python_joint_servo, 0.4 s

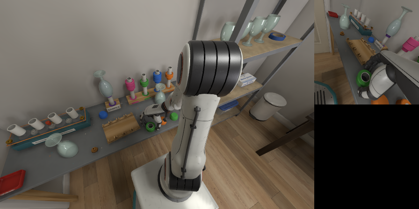R joints 29 11 140 49 51 -131, 412 -24 38, -13 16 -98, 77 63 0, 74, tips 21 19 177, 34 114 178, 9 114 178, -14 57 94, -30 55 85. Torso joints 461. Base. Camera 10 122 763, 58 -28 -76, -44 -90 0
arm.servo_j([0.510, 0.193, 2.448, 0.864, 0.895, -2.285])
arm.gripper.move(0.074)
arm.move_thumb(0.021, 0.019, 0.177)
arm.move_index(0.034, 0.114, 0.178)
arm.move_middle(0.009, 0.114, 0.178)
arm.move_ring(-0.014, 0.057, 0.094)
arm.move_little(-0.030, 0.055, 0.085)
torso.move(0.461)
base.move(0.000, 0.000, 0.000)

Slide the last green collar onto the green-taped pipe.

arm.servo_j([0.510, 0.208, 2.449, 0.886, 0.883, -2.308])
arm.gripper.move(0.061)
arm.move_thumb(0.022, 0.025, 0.177)
arm.move_index(0.034, 0.106, 0.178)
arm.move_middle(0.009, 0.107, 0.178)
arm.move_ring(-0.014, 0.057, 0.093)
arm.move_little(-0.030, 0.055, 0.084)
